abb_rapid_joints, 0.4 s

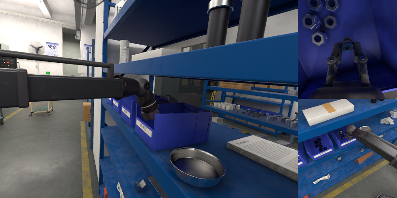R joints 28 175 214 -15 -65 -145, 871 -485 50, 26 -41 -87, -86 -52 -2, 18. Torso joints 871. Camera 308 -612 266, 94 32 -15, 33 -94 8
MoveAbsJ [27.8,175.4,214.3,-15.2,-65.0,-145.3], vmax, fine, tool0;
g_MoveTo 18.0;
Set_torso [870.7];

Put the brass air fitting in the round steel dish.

MoveAbsJ [26.6,162.1,200.8,-23.1,-59.2,-132.1], vmax, fine, tool0;
g_MoveTo 0.0;
Set_torso [871.7];
